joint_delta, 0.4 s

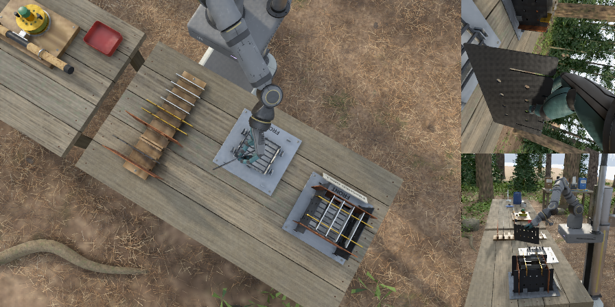R joints -12 33 45 101 74 -47 -132, 507 329 980, 65 -40 -65, 55 83 4, 0, tips 11 34 104, 17 42 105, 1 44 105. Torso joints 524. Base. Camera 636 361 1919, -12 -7 -99, -51 86 0

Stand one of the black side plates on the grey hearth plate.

R507482530536416646482500t507532482i498477486m504488493 B500500500
